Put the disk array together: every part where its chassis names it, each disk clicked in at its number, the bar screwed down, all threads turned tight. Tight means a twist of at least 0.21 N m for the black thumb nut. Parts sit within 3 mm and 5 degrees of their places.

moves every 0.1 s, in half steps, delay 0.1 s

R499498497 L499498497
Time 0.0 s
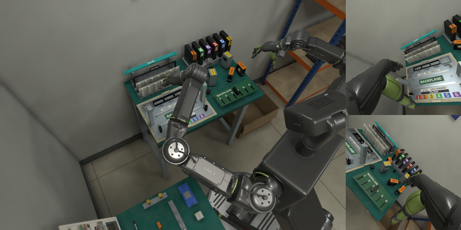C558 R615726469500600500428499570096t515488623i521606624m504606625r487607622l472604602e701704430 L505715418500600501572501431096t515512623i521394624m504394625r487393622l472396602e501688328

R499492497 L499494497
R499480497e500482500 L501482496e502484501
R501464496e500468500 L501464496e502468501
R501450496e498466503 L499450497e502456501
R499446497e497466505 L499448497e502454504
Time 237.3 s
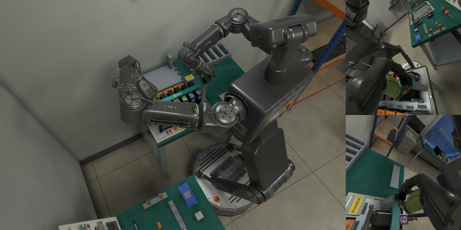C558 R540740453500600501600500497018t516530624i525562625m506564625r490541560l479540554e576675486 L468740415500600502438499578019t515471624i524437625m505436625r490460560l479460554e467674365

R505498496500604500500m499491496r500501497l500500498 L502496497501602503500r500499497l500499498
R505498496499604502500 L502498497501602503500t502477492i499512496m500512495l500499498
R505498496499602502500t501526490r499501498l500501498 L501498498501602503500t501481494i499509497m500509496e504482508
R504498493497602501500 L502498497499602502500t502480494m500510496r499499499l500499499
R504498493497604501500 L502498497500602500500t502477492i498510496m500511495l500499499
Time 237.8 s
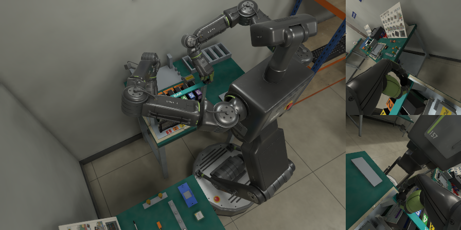C558 R540740453500600501556501417018t515529624i525562625m506564624r490541557l478541552e590674496 L468740415499600502527499596020t515472624i523438625m505437625r490459557l478459552e468670368

R502498494500604500500i497487495r500501499 L502498497500602500500t502474491i499512496m500512495r499499499
R502498494500602500500 L502498497502602501500t502473490r500499499e499492456
R502498494501602503500 L502498497502602501500
R502498494501604503500 L502500497500604500500
R501498496499596502500 L502500497500596500500e504508418
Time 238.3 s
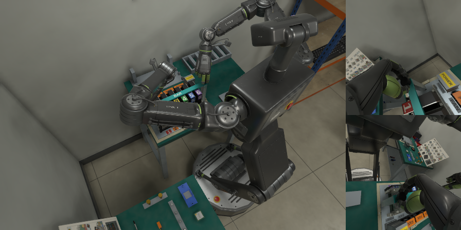C558 R540740453501600501465501406018t514529624i524561625m505564624r490542556l478541551e610667503 L468740415500600501594500533019t515471624i525437625m506437625r490457556l478458551e467669354

R501498496499560502500 L502498497502560501500
R501498496499522502500 L502498497502522501500i497513495
hold
hold
R501498496501488503500t504520494i498491497m500493498 L499498497501486498500t500480494i498510497m500510496
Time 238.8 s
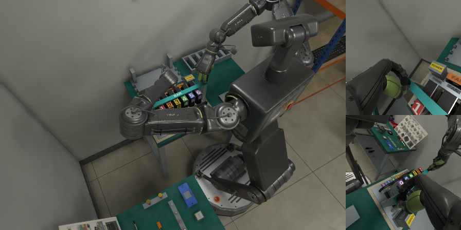C558 R540740453501600499441500419018t513530624i524561625m505564624r490542556l478541551e614661502 L468740415499600502600501506019t516471624i524437625m506437625r490457556l478458551e468670346

R501498496502470504500t501507498i499497499m500498499 L499498497499470497500t500493498i499504499m500504499
R499498497501436503500t500499500i500501500m500501500 L499498497498436499500t500501500i500499500m500499500
R499498497502404501500t499497500i500503500m500503500 L501498496500404500500t501503500i500497500m500497500e497492583
R501498498501386503500t499496500i500505500m500505500 L499498497500390500500t501504500i500495500m500495500
R501498498499384502500t500496500i500507500m500506500r500500503l500499502 L500498500498388499500t501504500i500493500m500494500r500500503l500502504
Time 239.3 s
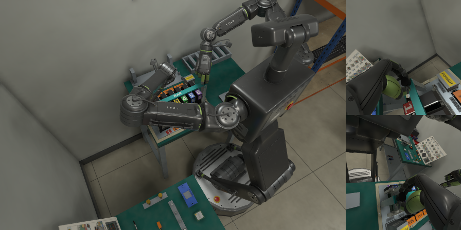C558 R540740453500600500500500400026t514525624i524565625m505567625r490542556l478541551e603672502 L468740415499600502576499565027t515476624i524434625m506434625r490457556l478458551e467669361

R501498498499384502500t500497500m501503501r500499504l500498505 L501498498498388499500t500503500i500495500r500501504l500501503e503504553
R502498497501384503500t501499500r500498507l500499504 L503498499500386500500t500501500i500498500r500502507l501502506e505494542
R504498498501384503500 L503496499500386500500t499499500r500501504l500500503
R504498501502384501500r500499505l500500502 L504494501501388498500r500499503l500500503e499510509
R503500499502384501500r500500502 L504496498501388498500r500500502l500500502
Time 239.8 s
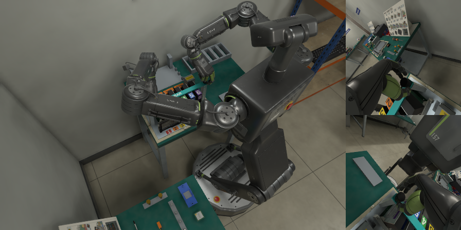C558 R540740453500600500586500449032t514523624i524570625m506570626r490540564l478540556e582676491 L467740415500600502481498598033t515477624i524429625m506430625r490459563l478460557e468670369

R503498499502384501500r500500502 L504498498500388500500r500500502
R503496499500386500500l501500502e464508468 L504498501498388499500
R503498499500386500500 L504496501498388499500r500501501l501500501
R504500501502388501500 L504498501500388500500r500501501
R504498501502388501500l500499501 L506498499500388500500r500501501l501501501
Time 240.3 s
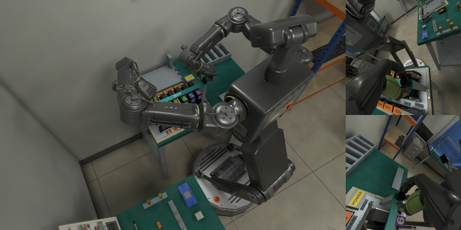C558 R540740452499600500587501550032t514523624i524570625m506570626r490540566l479540559e574675483 L467740415499600501406499533032t515477624i524430625m506430625r490460565l479460559e466674357

R503496499502388501500e505488503 L506496499501388498500
R503498499501388503500t501505500i500495500m500494500 L504496501501388498500t500495500i500505500m500505500
R503498499499388502500e523432501 L504498501500388500500
R504500501500396500500i500495500m500494500e528414497 L504500501500398500500t500495500i500505500m500505500
R503496499503440499500t500504500i500495500m500499499 L506496499501440498500t500495500i500505500m500505500
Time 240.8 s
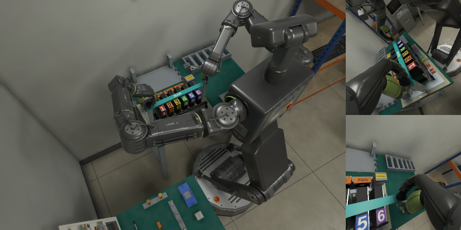C558 R540740453499600500502500600024t515527624i524566625m506566626r490540566l478539559e578663484 L467740415500600501422501437024t514473625i524434625m506434625r490460566l479461560e471678332

R503498499500494500500t500499500i499500500m500498499 L506498499500492500500t501500500i500505500m500505500
R500500500498548499500t500509498i499495499m500494498r500500499l501500499e480526491 L502500501501546503500i499506500m501500500
R500498500498584499500t502518494i498490497m500489496r500500497l501501498e472570498 L501500498501586503500t502492498i499503499m500503498
R501498498500600500500t503526491i498487496m499486495l501500497e472582498 L501498498502602501500t501481495i498507498m500507497r500499498l500500498
R503498499500604500500m499486494r500500497l501500497 L501498498500604500500t501473491i498512495m499512495r500500497
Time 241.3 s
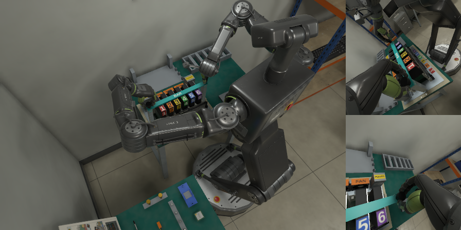C558 R540740453499600500544501590020t514530624i524564625m506565625r490540564l479539557e575672484 L468740415500600502403500476020t516472624i524436626m506436625r490460565l479461559e468676343

R503498499500604500500t504525491i498487496m499485494r500500497 L501496498501602503500t501472490i498514495m500513495r500500497l501500497
R504498498500604500500t505525491r500500497l500500498 L504496498501602503500i498515494m500514494r500500497e495486586
R506498499500602500500r500500497l500500498 L504496498501604503500t501481494i498511497m500511496r500500497l501499497
R506498499498602499500r500500497l500500498e513506513 L501496498501604503500t501481494i498510497m500510496r500500497
R506498499498602499500e518470512 L501496498499602502500r500500497l500500498
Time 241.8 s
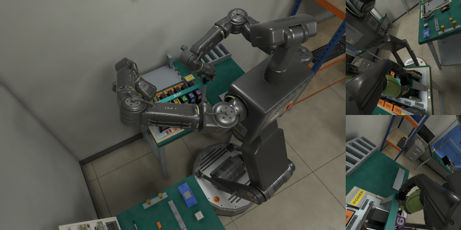C558 R540740453499600500599501516019t515529624i524564625m505563625r490540559l479539554e575678485 L468740415500600502424499565019t514471624i524437626m506436625r490460560l479460555e467673363

R504498498500602500500m500488495r500501498l500501498 L502498497499602502500r500499497l500500498
R504498498500602500500 L502498497502602501500t502478492i498511496m499512495l500500498e505484528
R504498498500602500500 L502498497502602501500t502475491i498512496m499512495r499499498l500499498
R506498499500602500500r499501499l500501499 L502498497501602503500t503474491m499513495
R507498497500602500500 L502498497501602503500m500512495r500499499l500499499
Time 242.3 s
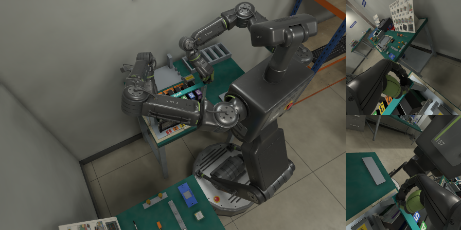C558 R540740453499600501571501429019t515529624i524563625m505563625r490541557l479540552e586675494 L468740415500600502509498600019t514471624i524438625m505437625r490459557l479460552e468670368

R505498496500604500500 L502498497500602500500t503472490i498512496m500512495l500499499e502482482
R505498496500602500500t504526490r500501499l500501499 L502498497500602500500r500499499
R505498496500602500500 L502498497502602501500
R505498496500602500500 L502498497502602501500
R505498496500602500500 L502500497502602501500
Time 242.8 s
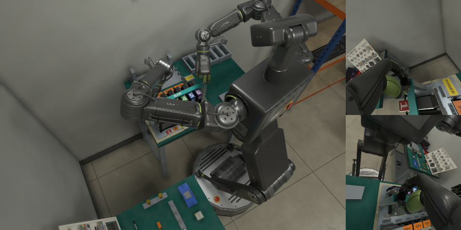C558 R540740453500600501483501401019t514529624i524563625m505563625r490542556l478542551e607672503 L468740415500600502586499550019t514471625i525438625m506438625r490458556l478459551e468667358

R503498495500596500500 L502500497502596501500
R504498493499560502500 L502498497500560500500
R504498493499522502500 L502498497500522500500
Lt500473490i497513495r500499500l500499500
hold
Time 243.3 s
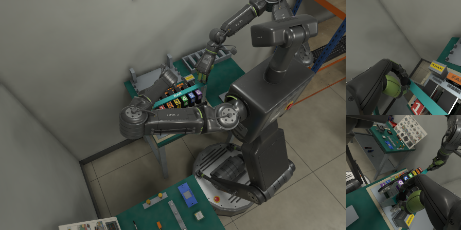C558 R540740453500600499440499420019t513529624i524562625m505563625r490542556l478542551e615663503 L468740415499600501600501506018t515471625i525438625m506438625r490458556l478458551e468670346

R503498495502496501500t505520493i499492497m500491496r500501500 L502500497501496498500t499482494i498509497m500508497
R503498495502486501500t502507498i500497499m500497499 L502498497501488498500t500494498i500503499m500503499l500501500
R503498495502470501500t500499500i500501500m500501500r500499500 L501498496500472500500t501501500i500499500m500499500r500501500
R505498496502434501500t499497500i500503500m500503500r500499500 L501500496500436500500t501503500i500497500m500497500
R504498498502402501500t499496500i499505500m500505500 L501498498498404499500t500504500i500495500m500495500
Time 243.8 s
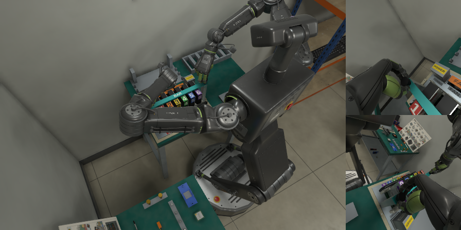C558 R540740453500600500453500412022t513526624i524564625m505564625r490542556l478542550e614666504 L468740415499600502598500522022t515474625i525436625m506437625r490458556l478459551e468669349

R501500498500388500500t501496500i500506500m500507500r500500503l501498502 L500498500498390499500t500505500i499492500m500494500r500501502l501501504e498498581
R500500500500384500500t502497500m501505500r500499504l501498505 L499498502500386500500i499495500r500501506l501501503
R501498498499384502500t502500500m501502500r500499507l500499504 L503498499500386500500t500501500r500501506l500500504e505496554
R504498498501386503500i500501500l499501504 L504498498498388499500t500499500r500501503l500501504e505494539
R504498498502386501500r500500504l500499504 L503494499500388500500r500500502l500500503
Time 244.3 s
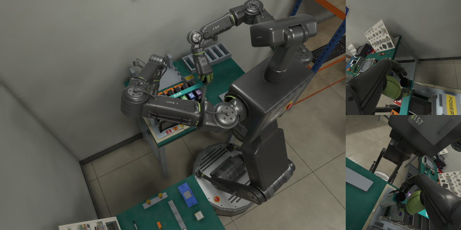C558 R540740453500600499550500413033t514523624i524570625m506571625r490540562l478540555e594677499 L467740415499600502533499594034t515478625i524429625m506430625r490459562l478460555e468669367

R506498499502386501500l501499504 L506496499501388498500r500500502
R503500499502386501500r500500502 L504496501501388498500l501500502e496514495
R502500501502386501500 L503498499498388499500r500500502
R503498502502386501500e464506468 L503496499498388499500r500500502
R504498501502386501500 L506498499500388500500l500501501
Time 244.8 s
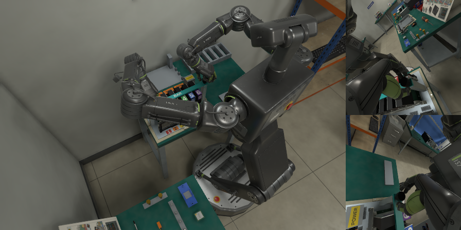C558 R540740453499600499600501500032t515523624i524570625m506570625r490540566l479539559e577676487 L467740415500600501435499576033t515477625i524429625m506430625r490460565l479460559e467671367

R503498499502388501500 L504498501500388500500
R503498499503388502500 L506498499500388500500
R503498499502388501500 L506496499501388498500
R503498499502388501500t500504500i500495500m500495500 L504496501501390498500t500494500i500505500m500505500
R503498499500388500500e523428501 L504498501500388500500
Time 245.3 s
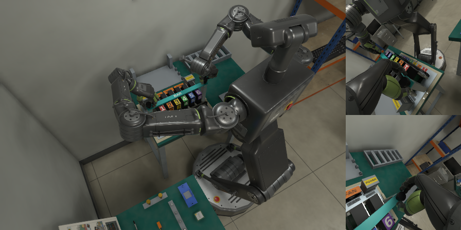C558 R540740452499600500540500591030t515524624i524569625m506569625r490540566l479539559e575672484 L467740415500600502404500472030t515476625i524430625m506431625r490460566l479461560e468676343

R504498501500396500500i500495500m500495500e530412499 L504498501498396499500t500494500i500505500m500505500
R506498499500440500500t500503500i500495500m500495500 L506496499501440498500t500497500i500505500m500505500
R503498499500494500500t500503500i500498500m500500499 L506498499502494501500t500500499i500505500m501500500
R500500500498548499500t500503500i499500499m500500499e480530494 L502500501501546503500i500506500
R500498500497584501500i499496499m500496499e471584500 L500500500499584502500t501493498i500502499m500503498
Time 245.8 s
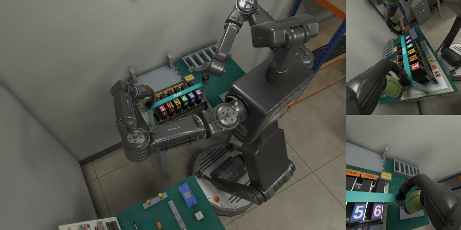C558 R540740453499600500509500600022t514528624i524565625m506566625r490540566l479539559e577663484 L468740415500600502418501442023t515474624i524437626m507435626r490460566l479461560e470678334

R503498499500600500500t502513497i499491498m500491498r500500498l500500498e477594506 L500498500502600501500t501483496i499506498m499509497r500500498l500499498
R504500501500604500500t503521493i498486497m499485495r500500497 L501496498502604501500t502476493i498511496m499513496r500500497l501500497
R504498498501604498500t504526490i498487496m499486494l501500497 L504496498501604503500t501472490i497515494m499515494l501499497
R504498498500604500500t504527490i497487496m499486494r500500497 L504498498501604503500t501474491r500500497l501499497e495486586
R504498498500602500500i497486495r500500497l501501498 L501496498499604502500t500481494i498511497m500511496r500500497
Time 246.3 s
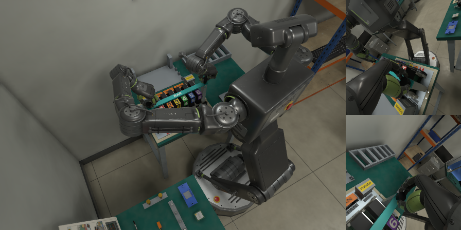C558 R540740453500600501580500560018t515530624i524563626m506564625r490540563l479539557e574677484 L468740415500600502403499522019t516471624i524437625m505436625r491460563l479460557e466676352

R507498497498602499500l500500498e510492510 L501496498499604502500t500478493i498511497m501511496l500500498
R505500496498602499500r500500497l500500498e516456508 L503498499501604503500t500480494m501511496r499500497l500500498
R505498496500602500500 L502498497501602503500t501477493i498512496m500512495l500500498
R505498496500602500500t501526490r500501497l500501498e541490532 L502498497501602503500t500480493i499511496m499511495r500499497l500499498
R504498498500602500500e550512541 L501498498500602500500t501480494i499509497m499510496l500499498e505484518
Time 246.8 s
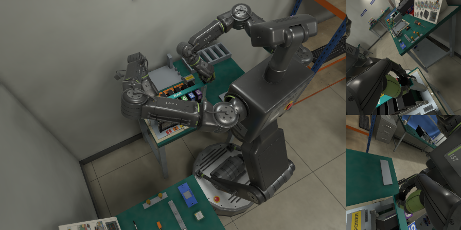C558 R540740453500600501592500460018t516529624i524563625m505562625r490540558l479540553e580674489 L468740415499600502471498596019t514472625i524438625m506436625r490459558l479460553e467672368

R504498498500602500500 L501498498500602500500m500510496
R505498496499604502500t500526490m500488495r499501499l500501499 L502498497501602503500r499499499l500499499
R503498495500602500500 L502498497501602503500t502478493
R502498497500602500500 L502498497500602500500t502475492i498510497m500511496r500499499e500486471
R502498497500602500500i498488496r500501499l500501499 L502498497500602500500t502473490i498511496m500512495r500499499
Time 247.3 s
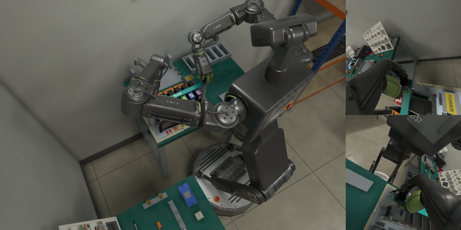C558 R540740453500600501521500402018t515529624i523562625m505562625r490542557l478541552e598674500 L468740415500600502561499579020t515472625i524438625m506437625r490458556l478458551e468668364

R502500497500604500500 L502498497500602500500t502471489i498512495m499513494
R502500497500602500500 L502500497502602501500
R502498497500596500500 L502500497502596501500t501472490r500499500
R502498497500560500500 L503498495502560501500
R502498497499522502500 L501498496500522500500
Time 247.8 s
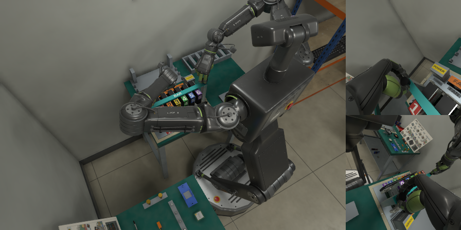C558 R540740453500600500442500418018t512529624i523562625m505563626r490542556l478542551e614663503 L468740415499600502600501508019t516471624i524437625m505437625r490457556l478458551e468670347

hold
hold
Rt504524492i499490497m501488495r500501500
Rt504519494i499492498m501491497
R502500497501494498500t502510498i499496499m500495499 L501498496500492500500t500486496i499507498m500507498
R502500497501482498500t499500500i499500500m499500500r500499500 L501498496500480500500t500499500i500500501m500501500
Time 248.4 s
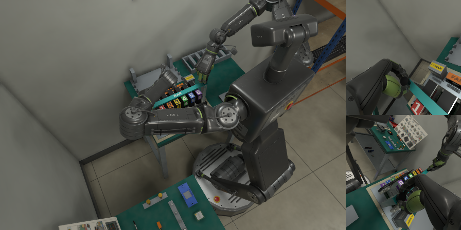C558 R540740453499600499441499419019t513529624i524562626m506563626r490543556l478542551e614663503 L468740415499600502600501506019t516471624i524437625m505437625r490457556l478458551e468670347

R502500497500454500500t499498500i499502500m499502500 L501500496500452500500t500502500i500498500m500498500
R503500499500420500500t499497500i500504500m499504500 L499500497501418498500t500504500i500496500m500496500
R502500501500396500500t500496499i500507499m500507499r500499502l500499501 L500498500499394497500t500505499i499494499m500493500r500501502l500501501
R500498500499386502500t501496500i500506500l501497503 L500498500498386499500i499494500m501495500r500500504l501502505e500500575
R498498499499386502500t502498500i500504500m501503500r500499506l500499503 L501498498498386499500i499497500r500501504l500501503
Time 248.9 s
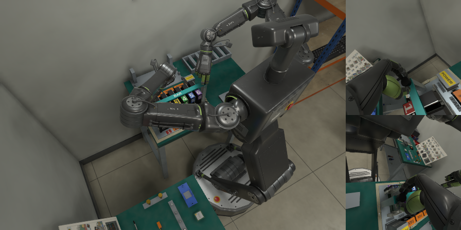C558 R540740453500600500490500401028t513524624i523566625m505568626r490542556l478542551e605673503 L468740414500600502582499557028t515476625i524433625m505433625r490457556l478458551e467669359

R501498498500386500500t502500500r500499504l501498504 L503496499498388499500t499500500r500503504l501502503e505496547
R504496498502386501500t501501500l501499505 L504496498500388500500t500499500r500502504l501502503e505494535
R504496498502386501500r500500502e422492447 L503496499500388500500r500501505
R503498499502388501500r500500502l500500503 L503496499500386500500
R502498501502388501500r500500502 L504496501500388500500l500500501
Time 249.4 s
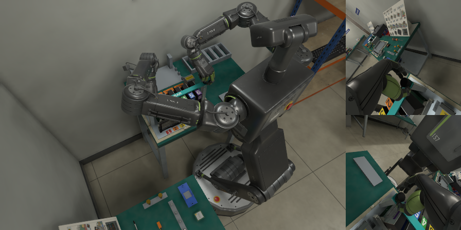C558 R540740452499600500587500451033t515523624i523570625m506571626r490540563l479539558e580676490 L467740415500600502482498598032t515477624i523430625m506430625r490460564l479462558e468670369

R502498501502386501500r500500502e457508464 L504498501498388499500r500500501l500500501
R503498499502386501500r500500502 L504498501501388498500
R503498499502388501500r500500502 L504498501501388498500l500499501
R503498499502388501500 L504498498500388500500
R503498499502388501500e498506499 L504496498498388499500
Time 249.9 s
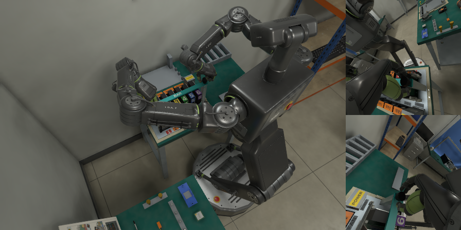C558 R540740452499600500586501550033t515523624i523570625m506571626r490540566l479539559e573674483 L467741415500600502406499534032t515477624i523430625m506430625r490460566l479461559e466675355

R503498499502388501500 L506496499500388500500
R503498499500390500500t500504500i500495500m500494499e517452504 L504498501500388500500t500496500i500505500m500505500
R503498502502390501500e527406499 L504498501500388500500
R504498501500416500500t500504500i500495500m500495500e527426499 L506498499501416498500i500505500m500505500
R506498499500466500500t500504500i500495500m500501500 L506496499503466499500t500497500i500505500m500505500
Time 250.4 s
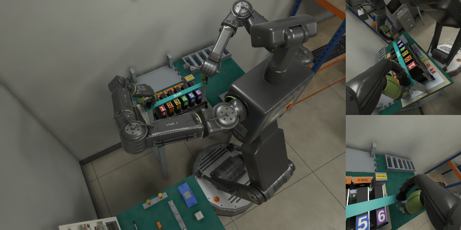C558 R540740453499600500511500599026t515526624i523567625m506567625r490540566l479539559e577665484 L467741415500600501417500444026t515474624i523433625m506434625r490460566l479461559e470678334

R503498499500520500500t500504500i500499500 L503498499500522500500t500497500i500505500m500501500
R500498500498568499500t500504500e473556496 L500500500499568502500t500502500i500505500
R500500500498596499500t501504499i499495499m500497499e472588503 L500500500501596503500t500496499i500503499m500504498
R502500501500604500500t503514496i499490497m500492497r500500498l500500498 L502498501502604501500t500485496i499507497m500510496r500500498l500500498
R504498501500604500500t504523492i498486496m500487496r500500497l501500497 L501498498500604500500t502476492i498513495m500513495r500500497l501500497e487486595
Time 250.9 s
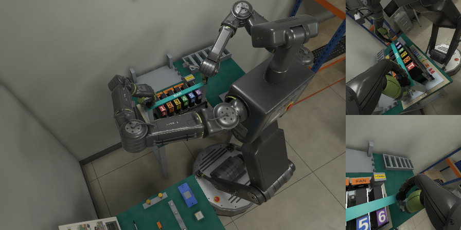C558 R540740452499600500535501594022t514529624i524566626m506567625r490540566l479539559e575671484 L467740415500600502406500466023t516474624i524436626m506435626r490460566l479461559e468677341

R504498498500604500500t504526490i498487495m500488495 L502498497501604503500t502475491i498515495m499513495
R506498499500602500500i498486496m500488496r500500497l501501497 L502498497501604503500r500500497l501499497
R506498499500602500500r500500497 L502496497501604503500t502476492r500500497
R507498497498602499500l500500498e514490512 L502498497501602503500l500500498e504486558
R505498496498602499500t504526490r500500497l500500498e522466515 L502498497501602503500r500500497l500500498
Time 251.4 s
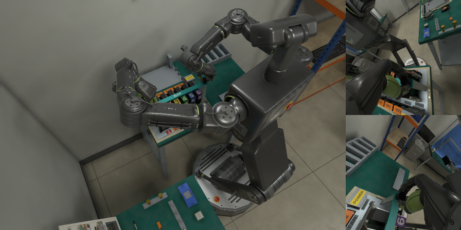C558 R540740453499600501599501516018t514530624i525563625m507564625r490540561l479540555e575677486 L468741415500600502424499565020t515471624i524437625m505437625r490460561l479460555e467673364

R504498498500602500500 L499498497501602503500
R504498498500604500500 L499498497499604502500
R505498496500604500500r499501498l500501498 L501498498499604502500t503475491i497513495r500499498l500499498
R505498496500602500500e567512548 L501498498501602503500e503484499
R505498496499602502500 L502498497502602501500
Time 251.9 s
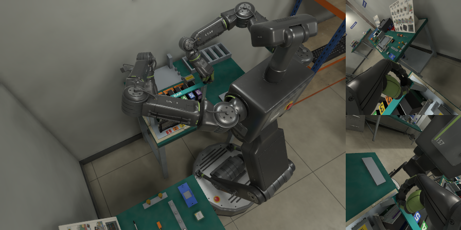C558 R540740453500600501570501429018t515529624i525563626m507564625r490541558l479540552e587676495 L468740415500600501509499600020t515472624i523437625m505437625r491459558l479459552e468670368

R505498496499602502500r500501499l500501499 L502498497502602501500r499499499l500499499
R505498496500602500500 L502498497502602501500
R503498495500604500500 L502500497502602501500e500490450
R503498495499604502500t505526490r500501499 L501500498500602500500i499513496m501510496r500499499
R503500495501602503500 L501500498500602500500
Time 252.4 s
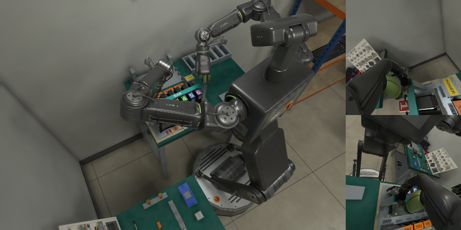C558 R540740453501600500483500402018t514529624i525562625m507564625r490542557l478542551e609672504 L468740415500600502586499550020t517472624i523437625m505439625r490458557l478458551e468668356

R503498495500580500500 L503500499502580501500t500477492i499512496m500508496r500499499
R503498495499540502500 L503500499502540501500t500476492i498513496m500510496
Lt500475491i498514495m500511495
Rt507527490i497489496r500501500
hold
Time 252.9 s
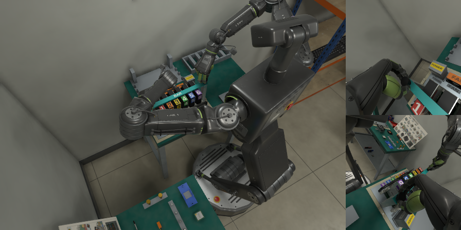C558 R540740453500600499440499420018t513529624i524562625m506563625r490542556l478542551e615665504 L468740415500600502600500506020t516472624i524437625m507438625r490457556l478458551e468670346

R503498495502492501500t503514496i499494498m500495498 L501498498500492500500t500487496i498507498m499506498
R503498495502480501500t499500500i501499500m501500500r500499500 L501498498500482500500t501500500i499500500m500501500
R503498495502454501500t499498500i501502500m500502500 L501500498500456500500t501502500i500497500m500498500
R504498498502418501500t499497500i500504500m500504500 L502500497500418500500t501503500i500495500m500496500
R503500499499394502500t500495500i500508500m500507500r500499502l500499501 L501498498498394499500t500504500i500493500m500493500r500501502l500501501
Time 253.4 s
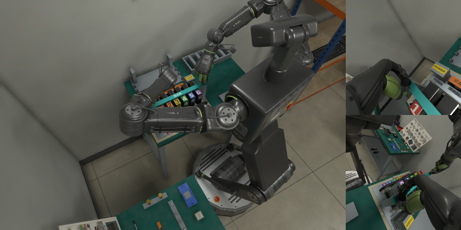C558 R540740453500600500454500411022t514526624i525563626m507565625r490542556l478542551e613668504 L467740415499600502598500522024t516475624i524436625m507436625r490457556l478458551e468669351

R500500500499386502500t501496500i499506500m500505500r500499504l500498505 L502496501498388499500r500503503l501502505
R501498498499384502500t501498500l500499504 L502498501498388499500t499501500r500502506l500501504e503500560
R502496497502384501500t501500500r500499506 L501498498500388500500r500501504l501502504e506490548
R504498498502386501500l501499504 L504494498500386500500l500501504
R504498498502386501500t500501500r500499505l501499504e424492448 L506494499500388500500t500499500r500500502l501501504
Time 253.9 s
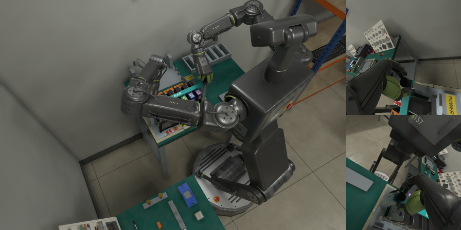C558 R540740453500600500550500414033t515522624i524570626m507571625r490541561l478540555e591678498 L467741415500600502533499594033t515478624i524429625m507430625r490460561l478460555e468669368

R503498499502386501500r500500502l501499504 L503498499498388499500i500501500r500500502
R502498501502386501500r500500502 L503498499498388499500r500500502e496512488
R503500502502388501500e456498461 L503496499501388498500r500500502
R504500501502388501500e472512477 L504496501500388500500r500500502
R503498499502388501500 L506498499500388500500r500500502e494520441
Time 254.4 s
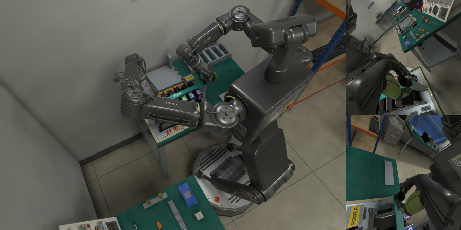C558 R540741453499600500599501511032t515523624i524570626m507571625r490540566l479539560e575677485 L467741415500600502427499569032t515477624i524430625m507430625r490460564l479461559e467673363

R503496499501388503500 L504498501500388500500
R504500501502388501500 L504500498499388497500
R503498499500388500500 L506494499501388498500
R503498499500388500500t500505500i500495500m500496500e516444501 L506498499500388500500t500496500i500505500m499505500
R503498499502388501500e525410495 L504498501500388500500
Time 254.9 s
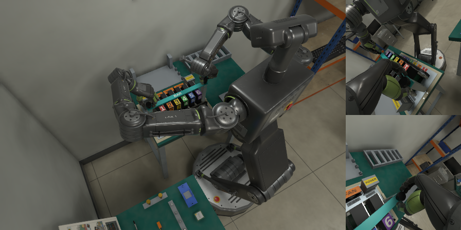C558 R540741452499600500541501591032t515523624i524570626m507571625r490540566l479539560e576670484 L467741415500600502404500472032t515477624i524430625m507430625r490460566l479461559e468677340

R504498501502416501500t500505500i500494500m500496500e526428498 L504498501500416500500t500496500i500505500m500505500
R506498499500466500500t500504500i500494500m500496500 L506496499501466498500t500497500i500505500m500505500
R502498501498522499500t500504500i500499499m499500500 L504498501500522500500t500501500i500505500m500505500
R500500500498568499500t500499500i499496499e476558500 L502500501501568503500i500506500m500500499
R501498498500594500500t502510497i499492498m500496498r500500499l500501499e471610507 L500500500501596503500t500490498i499504499m500504498r500500499
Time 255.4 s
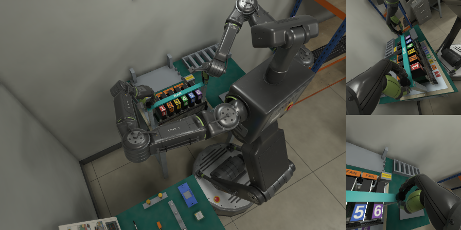C558 R540740453499600500502500600022t514528625i524566626m506566625r490540566l479539560e578661484 L468740414500600502423501437023t515474624i524437626m506436626r490460566l479461559e471679332

R503498499500604500500t503520494i498487497m500490497r500500497l500500497 L501498498500604500500t501480494i498509496m500509496r500500497l500500498
R506500499498604499500t504527490i498485495m500487495 L501498498499604502500t502473491i497514494m499513495
R506498499500602500500r500500497l501500497 L502496497501604503500t502476491r500500497l501500497e493486585
R507498497500602500500t505527490i497486495m499487495r500500497l501501497 L502496497501602503500t501477492r500500497
R507498497498604499500e506504506 L502496497501602503500r500500497l501499497
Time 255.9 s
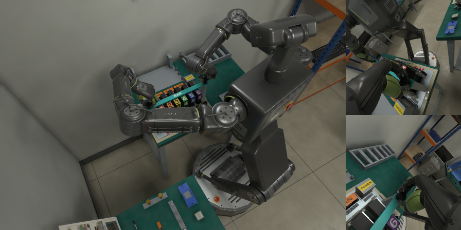C558 R540740453499600501585501552019t514530624i525563625m507565625r491540563l479539556e574680484 L468741415500600502405499532018t516470624i524437625m505437625r490460562l479461556e466675358

R507498497498602499500r500500497l500500498e513470509 L502496497501604503500r500500497e504488558
R505498496500602500500m500489496r500500497l500500498e522466515 L502496497501604503500
R505498496500602500500 L502496497499602502500r500499497l500500498
R505498496498604499500r499501498l500501498 L502496497499602502500
R505498496497604501500e556518545 L501498498502602501500e504480512
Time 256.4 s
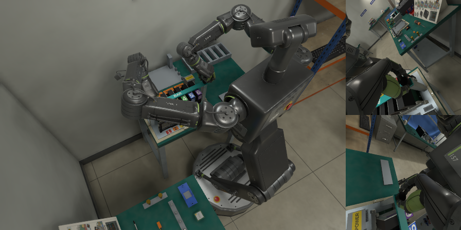C558 R540740453500600501592501460019t516529624i524563625m506564625r491540559l479540553e581676490 L468741415500600502471498596018t515471624i524438625m505438625r490460558l479460553e467672368

R503498495499602502500 L501498498502602501500t503475491r499499499l500499499
R503498495500602500500m499489495r500501499l500501499 L502498497501602503500
R503498495500604500500 L501498496501602503500
R503498495500604500500 L501498496500602500500t502475491m501511495r500499499l500499499
R503498495499602502500r500501499 L501498496500602500500e499494448
